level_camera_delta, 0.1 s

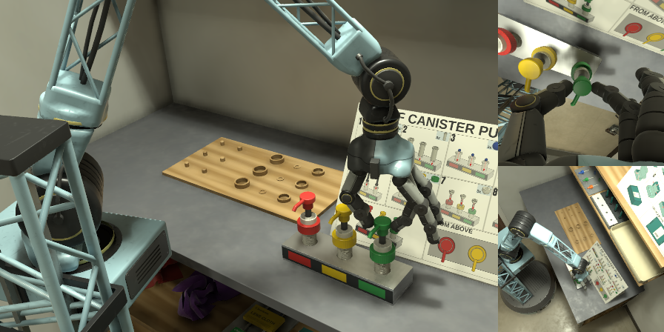R 183 629 911, 1 100 -2, 94 -2 -35, 29, tips 0 -25 175, 30 96 176, 0 27 178, -30 95 176. Camera 1637, -5 48 88, 100 10 0

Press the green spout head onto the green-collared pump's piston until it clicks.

R500495500500500500506t500495500i500502499m500504500r500502499
